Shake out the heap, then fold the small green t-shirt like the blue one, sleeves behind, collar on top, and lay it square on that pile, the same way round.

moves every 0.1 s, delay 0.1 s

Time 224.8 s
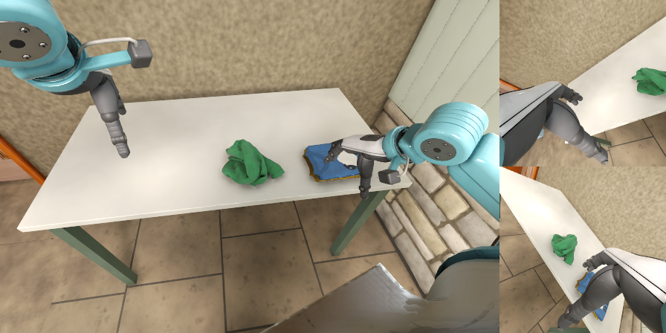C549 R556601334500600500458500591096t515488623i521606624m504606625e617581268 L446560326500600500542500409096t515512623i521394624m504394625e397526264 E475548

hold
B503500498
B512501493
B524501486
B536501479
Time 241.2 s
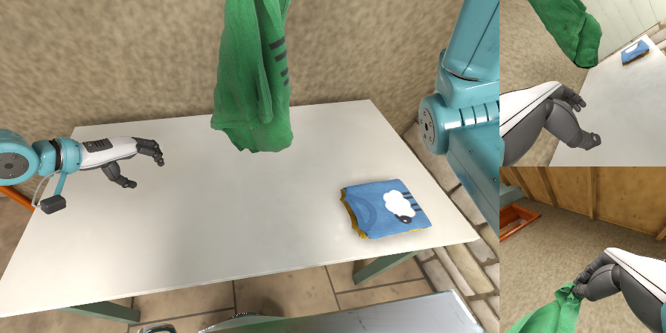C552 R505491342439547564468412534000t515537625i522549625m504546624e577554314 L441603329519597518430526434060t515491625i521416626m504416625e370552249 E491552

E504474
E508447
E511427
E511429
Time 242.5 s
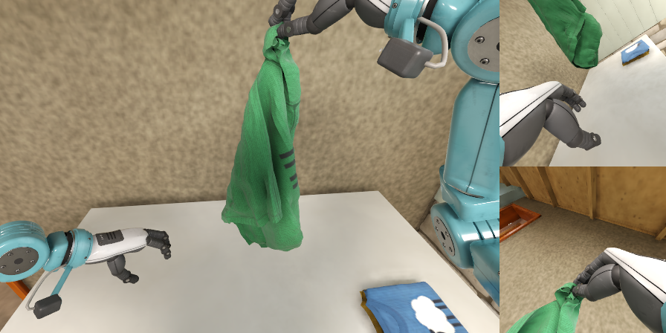C532 R511500338443546568470411535000t515537625i522549625m504547624e581561306 L446610328520597517426526438060t515491625i521416626m504416625e372559253 E494532

R502530499e521516486
R500438499e463465529
R495430499e467452529
R496511499e524494491
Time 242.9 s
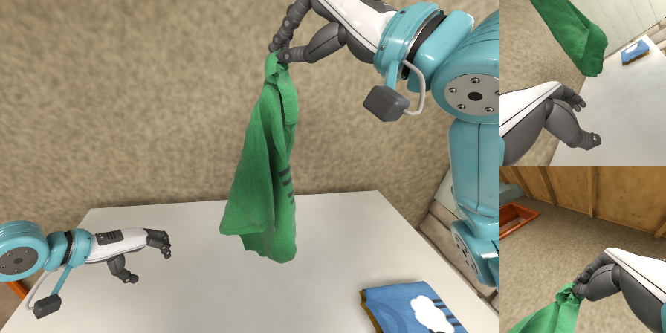C532 R511502338443546568470411535000t515537625i522549625m504546624e588565303 L446610328520597517426526438060t515491625i521416626m504416625e371559253 E494532

R504583500e564531458
R506544499e532518478 L504499500500500501500
R500448499e465478525
R494427499e449468535
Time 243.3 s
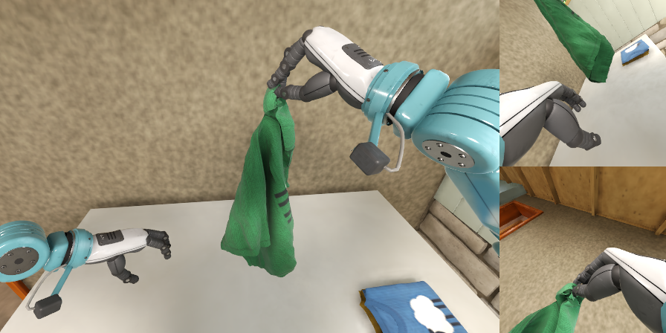C532 R511514339443546568471411535000t515537625i522549625m504546624e598567296 L446610328519597517426526438060t515491625i521416626m504416625e370559253 E494532

R495512499e508504495
R503581500e556532461
R507529499e520512486
R501439499e459474529
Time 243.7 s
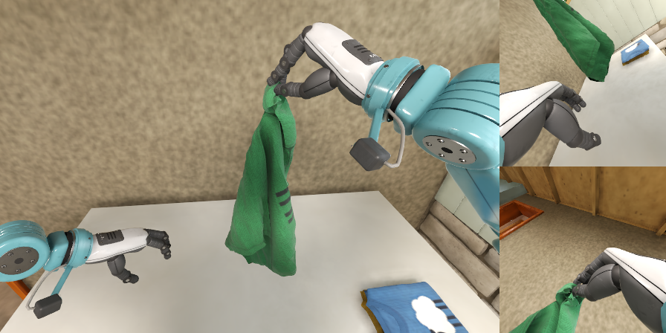C532 R511520339444547568470412536000t515537625i522549625m504546624e599566296 L446610328520597517426526438060t515491625i521416626m504416625e370559253 E494532

R493431499e452468532
R494472498e477485513 L497501500
R504496499500500500500
hold
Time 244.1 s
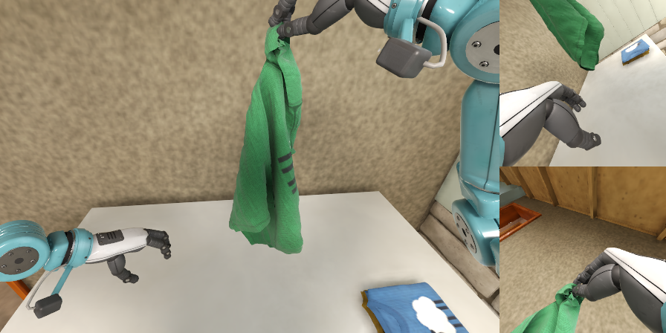C532 R511498338443547568469412536000t515537625i522549625m504546624e587558305 L446610328520597517426526438060t515491625i521416626m504416625e372559253 E494532

hold
hold
hold
hold
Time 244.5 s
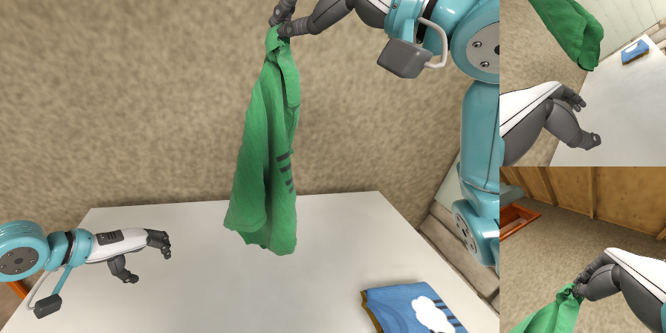C532 R511499338443547567469412536000t515537625i522549625m504546624e587558305 L446610328520597517426526438060t515491625i521416626m504416625e372559253 E494532

R502500500
hold
hold
R501499500
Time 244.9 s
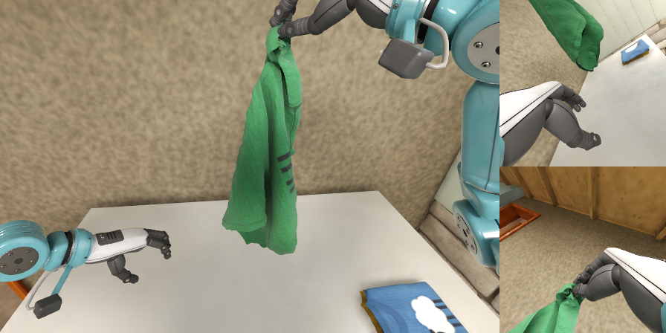C532 R511499338443547567469412536000t515537625i522549625m504546624e587558305 L446610328520597517426526438060t515491625i521416626m504416625e371559253 E494532

hold
hold
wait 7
R500500500500499500500 L501500500499499498500t500498500i500501500m500502500
R501499500500497500500 L502500499498498495500t500495500i500504500m500505500
